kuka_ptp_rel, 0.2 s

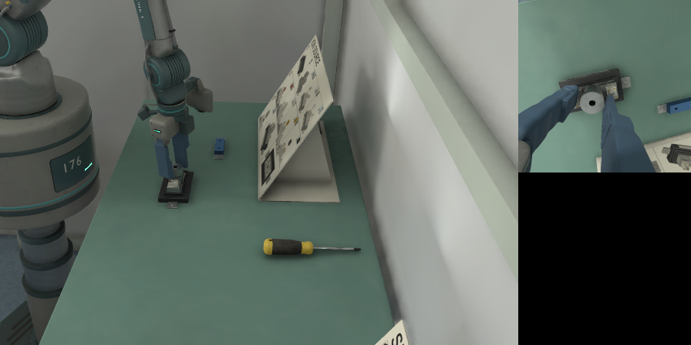R joints -11 33 136 32 11 -15, 396 98 884, 2 10 -99, 8 99 10, 42. Torso joints 246. Camera 1051 -894 1601, -35 77 -53, 90 43 3

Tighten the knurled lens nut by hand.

PTP_REL {A1 -0.05, A2 0.04, A3 -0.29, A4 -5.03, A5 2.24, A6 -17.29}
